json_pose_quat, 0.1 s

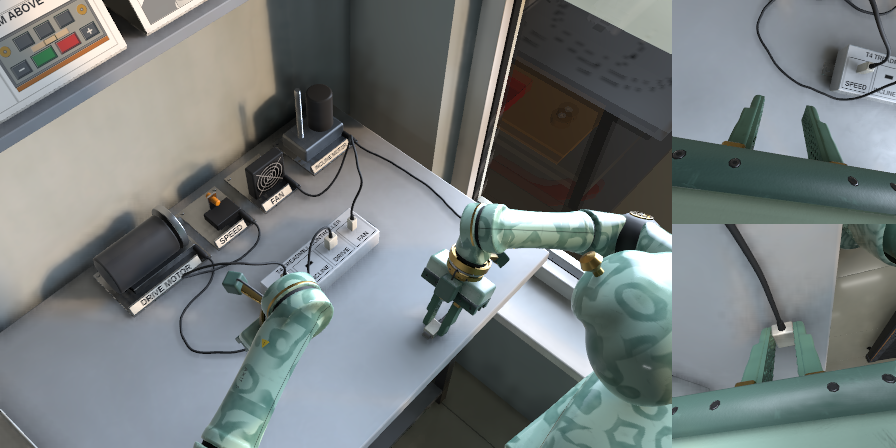R 434 -23 17, -7 45 -89, -99 -16 0, 21. L 533 256 143, 42 7 -90, 16 -99 0, 42. Base. Camera 25 479 1162, 48 -34 -81, -60 -80 -1
{"right": {"position": [0.434, -0.023, 0.017], "rotation": [0.151, -0.741, 0.630, 0.178], "gripper": 0.021}, "left": {"position": [0.533, 0.256, 0.143], "rotation": [0.017, -0.973, -0.078, -0.218], "gripper": 0.042}, "base": [0.000, 0.000, 0.000]}

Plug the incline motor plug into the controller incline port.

{"right": {"position": [0.435, -0.022, 0.026], "rotation": [0.150, -0.749, 0.623, 0.166], "gripper": 0.000}}
